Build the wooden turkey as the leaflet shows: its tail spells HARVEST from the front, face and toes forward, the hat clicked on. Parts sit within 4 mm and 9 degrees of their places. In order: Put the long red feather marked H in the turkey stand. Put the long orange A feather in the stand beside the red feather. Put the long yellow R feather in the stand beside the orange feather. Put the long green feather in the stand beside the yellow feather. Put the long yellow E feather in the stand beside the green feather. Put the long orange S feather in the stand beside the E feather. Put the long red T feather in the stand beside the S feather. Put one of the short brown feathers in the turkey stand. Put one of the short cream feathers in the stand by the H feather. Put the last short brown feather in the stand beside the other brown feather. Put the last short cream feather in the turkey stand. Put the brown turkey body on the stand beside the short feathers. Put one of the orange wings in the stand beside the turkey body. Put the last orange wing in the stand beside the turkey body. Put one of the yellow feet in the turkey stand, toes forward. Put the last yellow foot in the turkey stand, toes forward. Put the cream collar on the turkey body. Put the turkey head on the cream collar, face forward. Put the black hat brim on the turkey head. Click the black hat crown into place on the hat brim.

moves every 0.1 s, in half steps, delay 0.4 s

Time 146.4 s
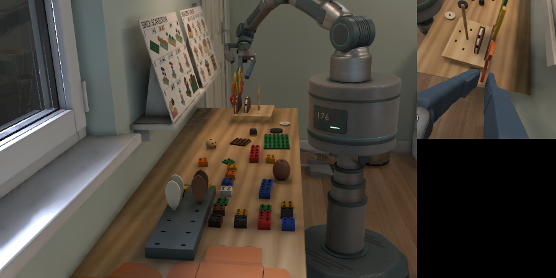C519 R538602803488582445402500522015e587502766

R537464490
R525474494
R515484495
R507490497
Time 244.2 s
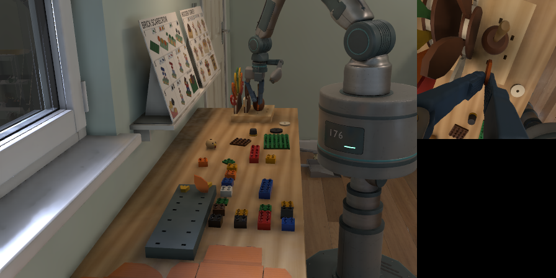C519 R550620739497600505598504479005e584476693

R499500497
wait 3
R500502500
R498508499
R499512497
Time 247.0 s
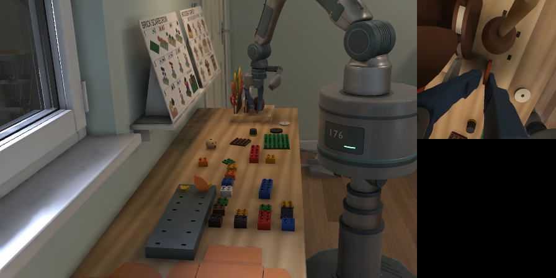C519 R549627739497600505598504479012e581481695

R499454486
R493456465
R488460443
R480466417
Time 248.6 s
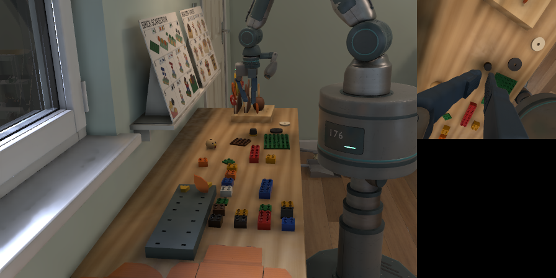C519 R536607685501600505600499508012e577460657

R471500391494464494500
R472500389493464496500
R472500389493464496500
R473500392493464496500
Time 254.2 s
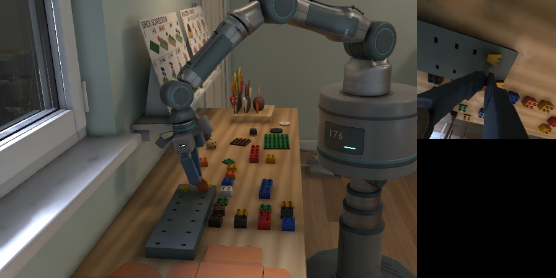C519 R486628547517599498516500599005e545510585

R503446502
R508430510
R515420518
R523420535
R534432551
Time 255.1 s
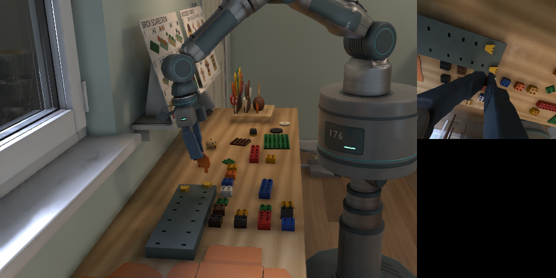C519 R489607552516599497516500599005e552490591

R563500597503530502500
R563506597503532502500
R561514596503534502500
R561516596503534502500
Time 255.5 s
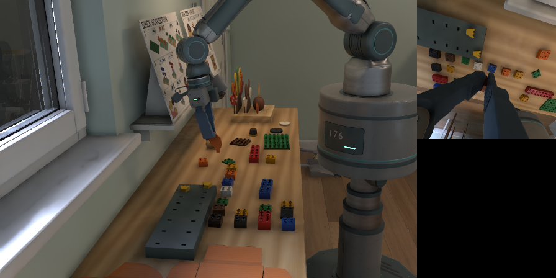C519 R500601570515599496525500597005e559475602

R561518596503534502500
R560516598502534504500
R557516598502534504500
R557514598502534501500
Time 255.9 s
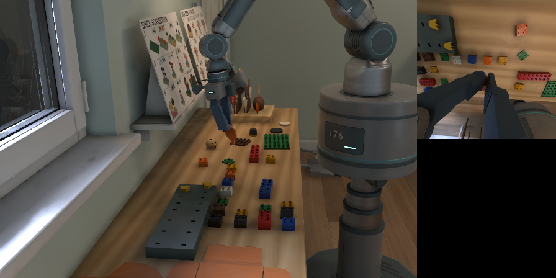C519 R512604590512599494547500588005e565466612

R554514599502534501500
R553512601502534501500
R552510602501534503500
R552510602501534503500
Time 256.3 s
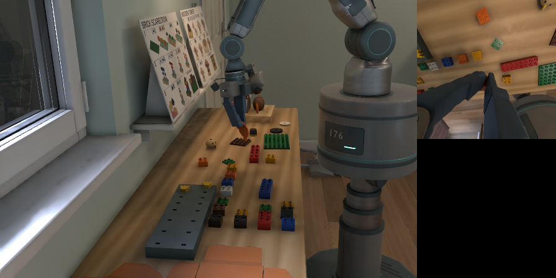C519 R524607610508599492567501574005e569462624

R549508603502534501500
R548508605500534500500
R547506604500534500500
R546504605500536500500
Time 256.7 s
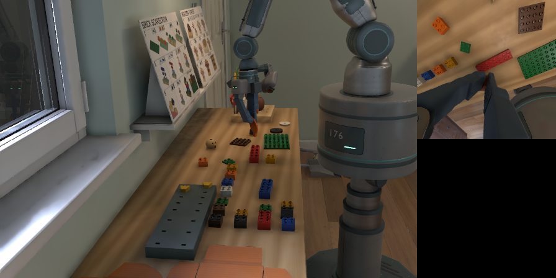C519 R535610631504599490584502555005e572459637

R543502606500534500500
R545502607500534500500
R543500606498534499500
R542498608497534501500
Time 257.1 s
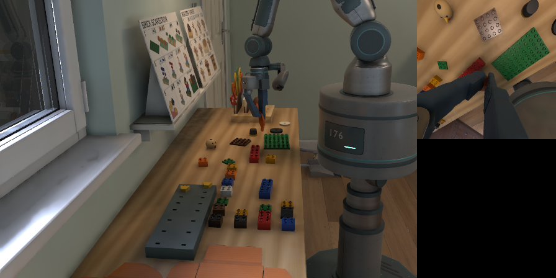C519 R544612653500599488595504532005e576459652

R539498608497534501500
R538498610498534499500
R535496611498528499500
R535494611498524499500
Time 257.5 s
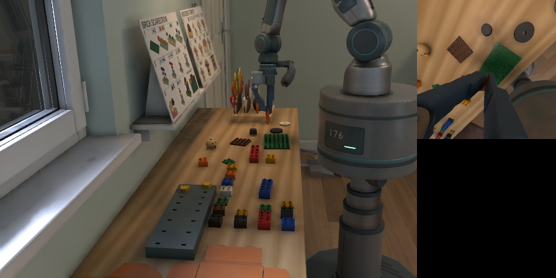C519 R553612675497599486600504507005e583460667

R535494611498516499500
R533492611
R529490614501502498500
R527490613
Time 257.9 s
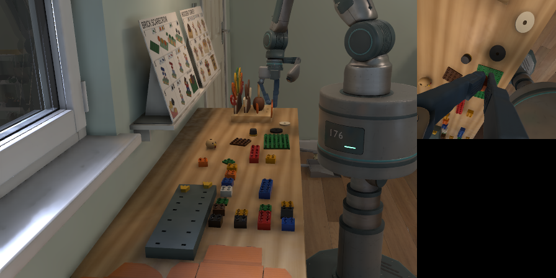C519 R561612698493598484599504485005e591462679

R524488613
R520486613
R513482613
R504478613
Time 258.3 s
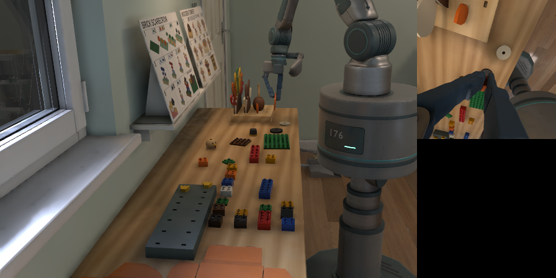C519 R568611721493598484598504479005e597466690

R492472605
R478470597
R465472584
R456480572
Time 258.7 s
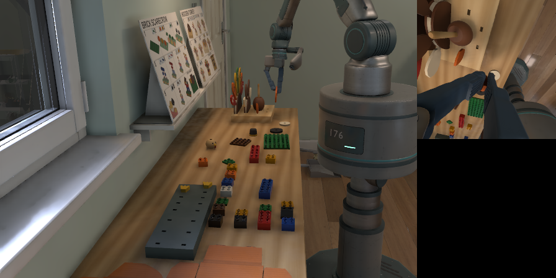C519 R571608745493598483598503479005e601473699

R457500555
R466524545
R476550532
R482562522
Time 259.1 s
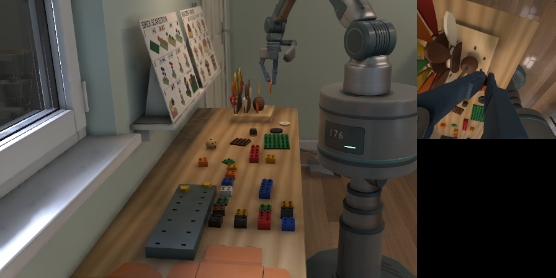C519 R566603765494598484598503479005e598482706

R489562510
R495550504
R498534499
R499520497
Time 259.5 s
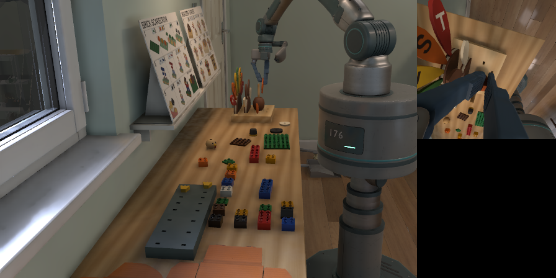C519 R559610774494598484598503479005e594494712

R499508497
R501502498
hold
hold
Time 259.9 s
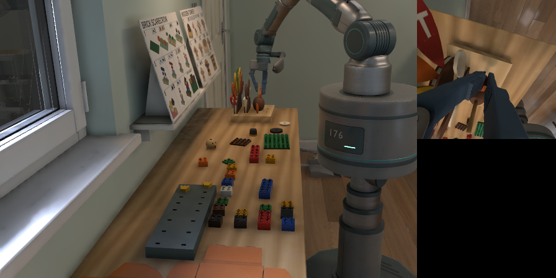C519 R558619775493598484598503479005e593499715

hold
R499496497
R498496496
R496496495
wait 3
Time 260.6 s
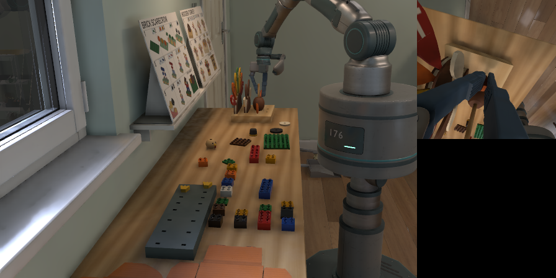C519 R558620775493599484598503479005e593499715

R502502497
R502508497
R501512498
R501514498
R499516497
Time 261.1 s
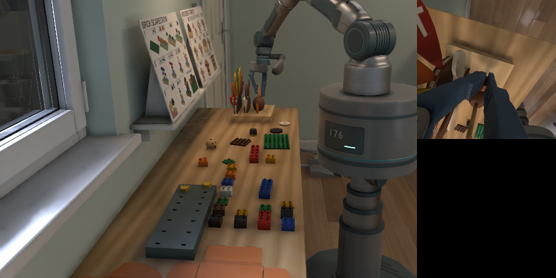C519 R558620775493599484598503479005e593499715

R499518497502500501500
R499516497
R499512497
hold
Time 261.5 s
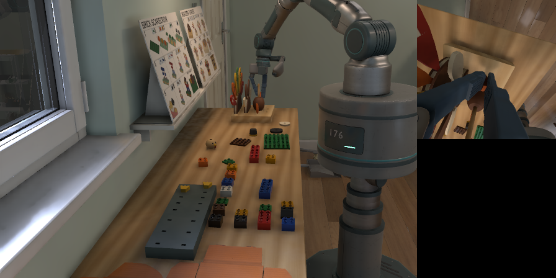C519 R558623774493599484598503479005e592501716

R499500497
hold
hold
R501498498500500500510
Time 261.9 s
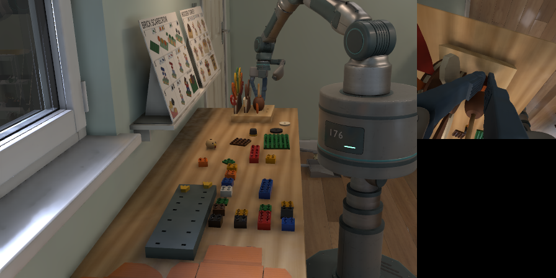C519 R558627775493599485598504479005e592503716

R501498498500500500506
hold
hold
hold
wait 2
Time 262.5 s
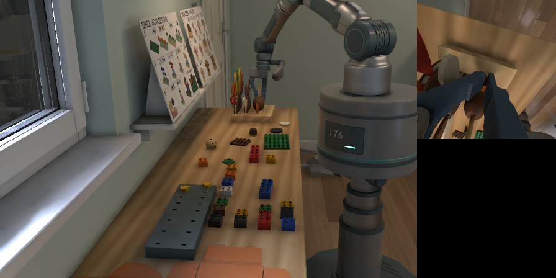C519 R558627775493599485598503479014e592503716

hold
hold
R504488498
R506480499
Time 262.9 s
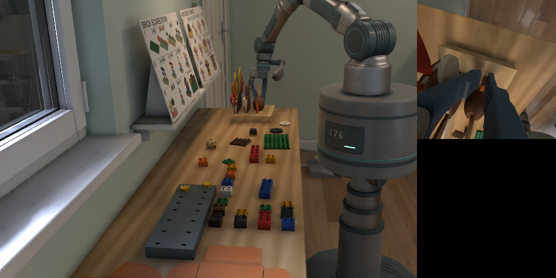C519 R558627775493599485598504479012e592503716

R506466501
R505458503
R503446507
R505438508
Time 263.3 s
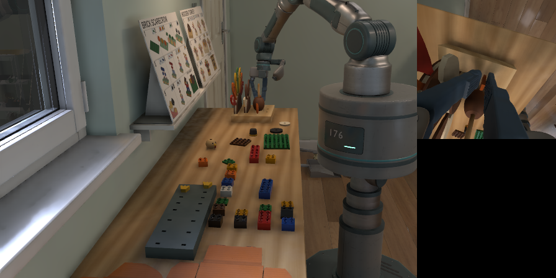C519 R558625775493599485598504479012e593502716

R505430508
R505426503
R500430488
R493440470
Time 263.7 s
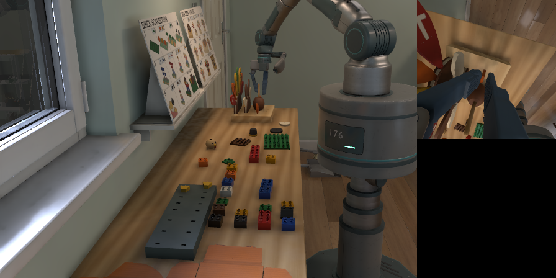C519 R559615776493599485598504479012e594496714

R484452441
R477460418
R472470401
R470480392
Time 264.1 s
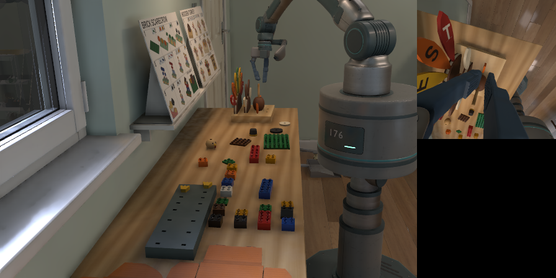C519 R559602775493599485598504479012e596488709

R467490389
R469494387
R469496387
R469498387497500501527
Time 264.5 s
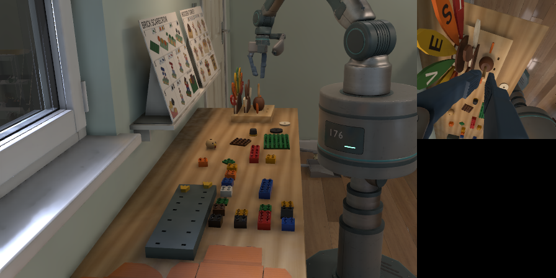C519 R554596756493599485598504479012e594475697

R467502389
R467504389
R467506389
R470506388498502499500
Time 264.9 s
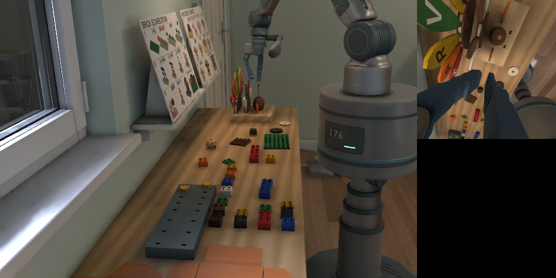C519 R547595732493599485598504479012e591466685

R470508388499504497500
R470510388499504494500
R469510390499504494500
R469510390498504496500
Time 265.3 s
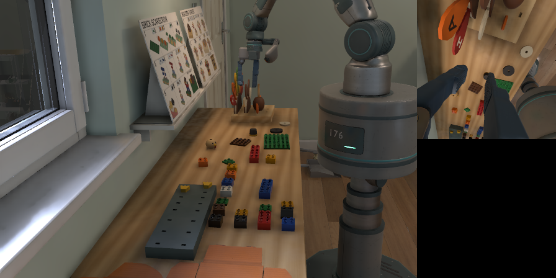C519 R540597709493599485598503479039e588461674

R471510391499506497500
R471512391499506497500
R469512390498506496500
R469514390499504494500
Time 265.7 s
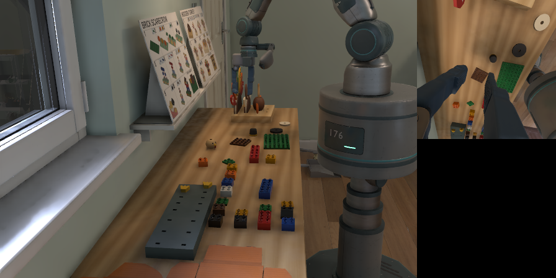C519 R533599686497599486597500476039e582459663

R470514392499504494500
R470514392498506496500
R468514391498506496500
R469514390499506497500
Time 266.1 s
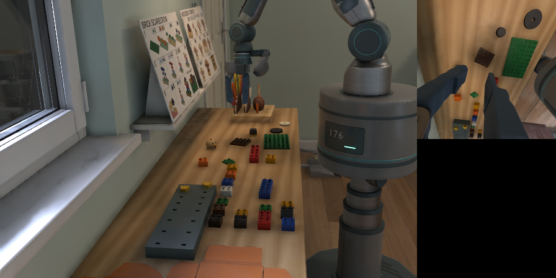C519 R527602663500599486596496472039e576459652

R469514390500504496500
R469514390499504494500
R469514390498506496500
R469514390498506496500
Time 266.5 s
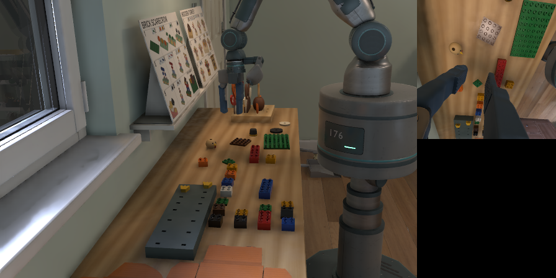C519 R520606640503599487594493468039e569462640

R468514391499506497500
R468516391499504497500
R469516390498504496500
R469516390499506494500
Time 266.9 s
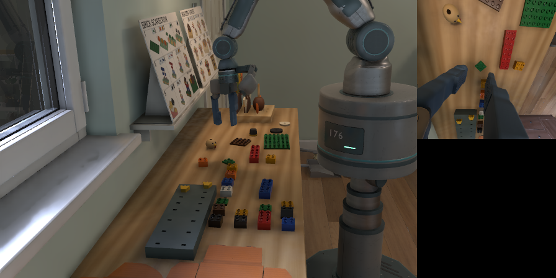C519 R513609617506599487593490464039e563466628

R468518391499506494500
R468518391499504497500
R470520392498504499500
R473520394
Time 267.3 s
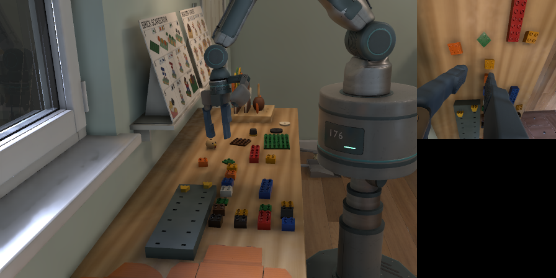C519 R507613595509599488591487461039e557473615

R474520404
R477518418
R481518435
R486516449
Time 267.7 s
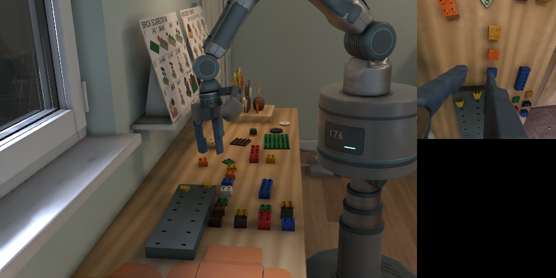C519 R500618572511599488590485458039e553482602

R492514467
R497510482
R500504493500500500500
hold
